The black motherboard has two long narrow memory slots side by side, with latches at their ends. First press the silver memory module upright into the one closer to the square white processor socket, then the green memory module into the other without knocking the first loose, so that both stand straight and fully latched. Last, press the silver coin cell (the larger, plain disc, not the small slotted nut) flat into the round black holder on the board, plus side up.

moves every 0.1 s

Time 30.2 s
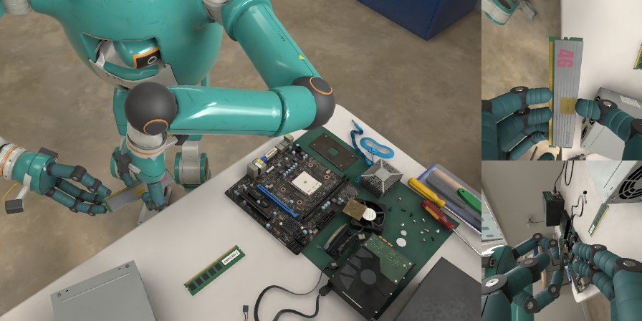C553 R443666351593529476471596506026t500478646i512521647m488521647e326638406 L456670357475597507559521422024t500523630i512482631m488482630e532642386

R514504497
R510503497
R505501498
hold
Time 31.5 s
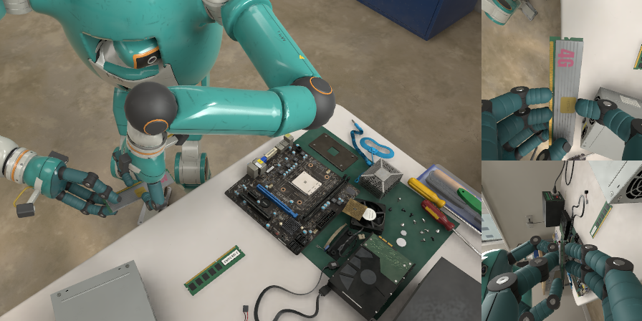C553 R446667350592529476471596506005t500489646i512511647m488511647e329638404 L456670357475597507559521422023t500523630i512482631m488482630e532642386

Rt500505500i500495500m500495500
Rt500501500i500500499m500497500
Rt500509496i500493497m500494497
Rt500517491i500486494m500487494
Rt500523487i500481491m500482491
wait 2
Lt500499500i500501500m500502499
Lt500500501i500501500m500501500
Lt500502500i500498500m500498500
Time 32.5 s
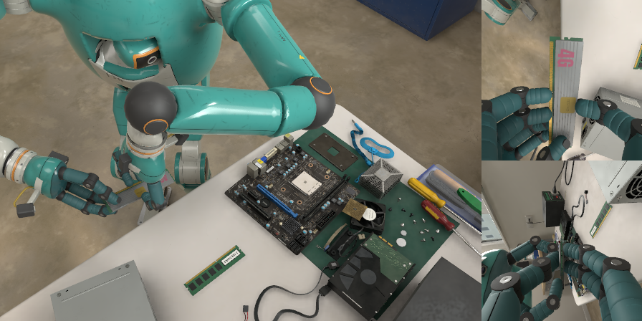C553 R446667350592530476471596507000t500491645i512509646m488508647e329638404 L456670357475597507559521422023t500523630i512482631m488482630e532642386

Lt500503500i500497500m500497500
Lt500505500i500495500m500495500
R500500500 Lt500508500i500490500m500489500
Lt500506500i500489500m500488500
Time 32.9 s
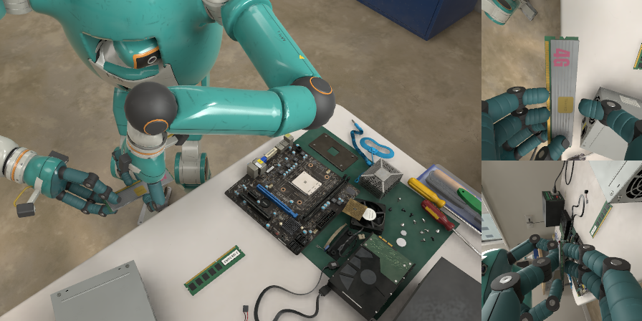C553 R446667351592530476471596506000t500491645i512509646m488508646e329638404 L456670357475597507559521422032t500527630i512478630m488479630e532642386

Lt500503500i500489500m500487500
Li500496500m500496500
Li500501500m500501500
hold
hold
